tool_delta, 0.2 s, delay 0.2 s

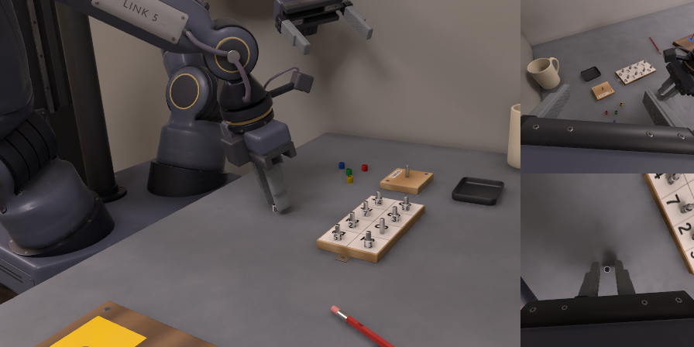R 4 297 717, 22 97 13, 49 0 -87, 22. L 119 102 920, 41 47 -78, -91 10 -41, 110. Camera 318, -2 34 94, 100 6 0

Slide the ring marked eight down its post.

R499500504500500500495 L500500500500500500500
